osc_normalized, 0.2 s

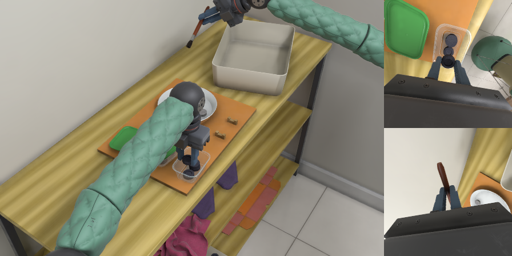R 1047 -252 260, 71 46 -53, -34 -43 -84, 11. L 721 95 91, 0 0 -100, -94 -35 0, 32. Camera 72 632 972, 56 -48 -67, -65 -76 0

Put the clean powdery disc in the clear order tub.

[-0.003, -0.001, 0.002, 0.000, 0.000, -0.001, 0.99, -0.007, -0.021, -0.153, 0.003, 0.003, 0.014, 0.53]
